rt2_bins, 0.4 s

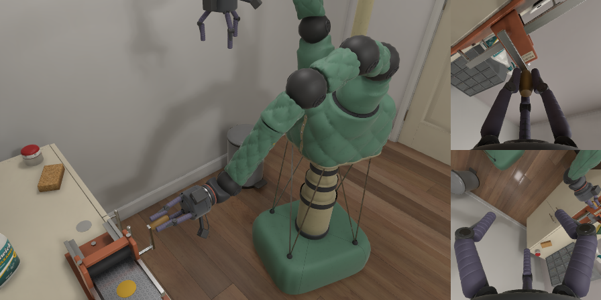R 493 42 443, 0 0 -100, 0 100 0, 102. L 788 344 105, 95 33 0, -33 95 1, 22. Camera 830 969 782, -28 -75 -59, -94 35 -1

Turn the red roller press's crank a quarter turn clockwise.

0 128 128 128 128 128 128 0 131 120 127 158 139 129 255
